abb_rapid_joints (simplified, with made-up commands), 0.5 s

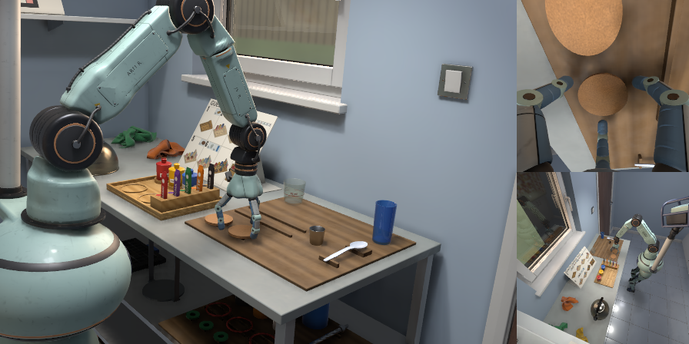R joints 5 35 115 1 26 34, 441 -42 36, -1 0 -100, 77 -64 0, 96, tips 0 -56 146, 48 28 147, -48 28 147. Torso joints 319. Base. Camera -398 -1020 560, 64 71 -28, 75 -66 5
MoveAbsJ [5.3,35.4,114.7,0.7,26.1,34.0], v10, fine, tool0;
g_MoveTo 96.0;
Set_thumb [0.0,-56.2,146.5];
Set_index [48.4,28.2,146.6];
Set_middle [-48.5,27.7,146.8];
Set_torso [319.2];
Set_base [0.0,0.0,0.0];

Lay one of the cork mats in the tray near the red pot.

MoveAbsJ [5.3,36.2,114.8,0.7,25.1,34.0], v20, fine, tool0;
g_MoveTo 96.6;
Set_thumb [0.0,-56.0,146.5];
Set_index [48.3,28.5,146.5];
Set_middle [-48.5,27.5,146.8];
